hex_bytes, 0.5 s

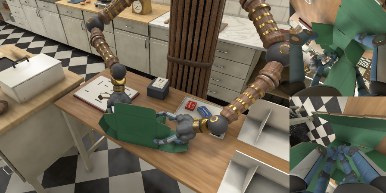R -156 788 705, -2 87 -49, 85 27 44, 0, tips 0 -8 178, 10 0 180, -2 11 180, -9 0 179. L 77 782 663, -74 54 40, 46 84 -29, 142, tips 0 77 179, 85 0 179, 0 -85 179, -86 1 179. Base. Camera 863, -2 65 76, 100 3 0

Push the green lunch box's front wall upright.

7FA7F97EE800800800F778006E888799D8018F17F89918F16797FF8E58068027F88008008001C98008637EC8008008008008008008187EE7FD800800800
